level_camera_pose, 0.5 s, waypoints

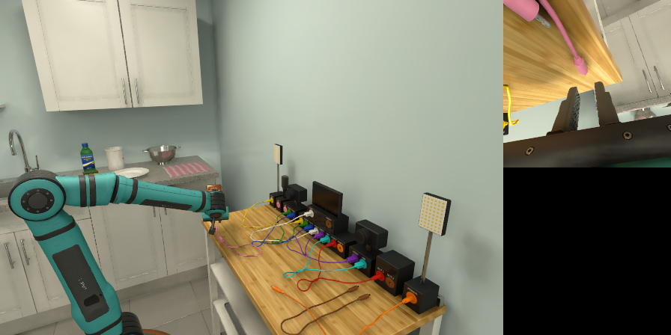R -180 579 1165, -12 68 72, -99 0 -15, 22. Camera 1482, -1 27 96, 100 3 0
R455645541488568572401500485022

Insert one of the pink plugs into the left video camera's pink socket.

R454651546488568572401500484022
